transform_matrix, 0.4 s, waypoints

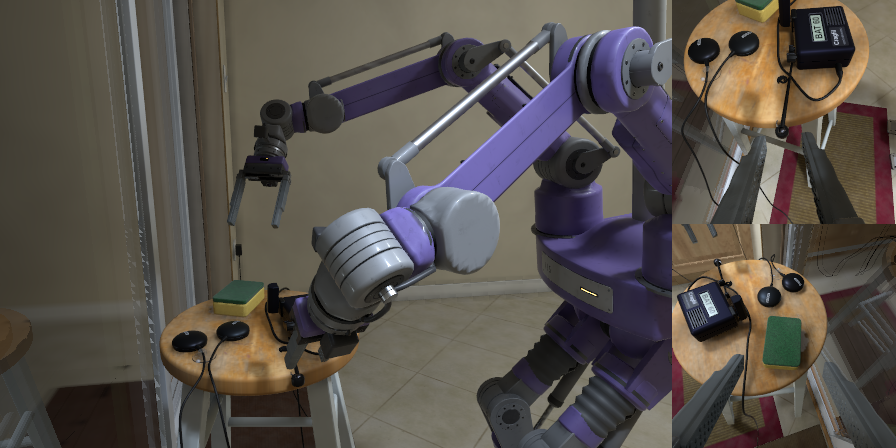R 660 -66 884, 24 60 -76, 93 -37 0, 80. L 590 303 790, 17 -63 -75, -97 -26 0, 35. Camera 638 872 1110, -14 -96 -25, -99 15 0
right matrix: 0.281 0.929 0.239 0.660 0.711 -0.369 0.598 -0.066 0.644 0.002 -0.765 0.884; gripper: 0.080
left matrix: 0.195 -0.966 0.167 0.590 -0.729 -0.257 -0.635 0.303 0.656 0.002 -0.755 0.790; gripper: 0.035

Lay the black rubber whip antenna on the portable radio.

right matrix: 0.281 0.929 0.239 0.660 0.711 -0.369 0.599 -0.066 0.645 0.002 -0.765 0.884
left matrix: 0.192 -0.968 0.161 0.591 -0.734 -0.250 -0.631 0.303 0.651 0.003 -0.759 0.788
